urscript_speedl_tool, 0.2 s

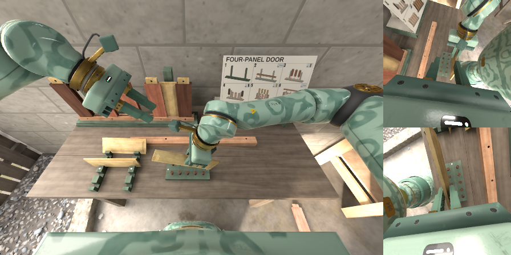R -12 408 190, -35 94 0, 0 0 100, 13. L -110 239 242, 70 71 0, 0 0 -100, 34. Base. Head 0 51. Camera 603, 0 78 62, 100 0 0

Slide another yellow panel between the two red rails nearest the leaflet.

speedl(in_tool([-0.049, 0.098, -0.140, 0.01, 0.70, 0.00]), a=5) # right
rq_move(254) # right
speedl(in_tool([0.054, -0.028, 0.098, 0.00, 0.00, 0.00]), a=5) # left
rq_move(175) # left
set_base([0.000, 0.000, 0.00])
set_head([0.00, 0.00])
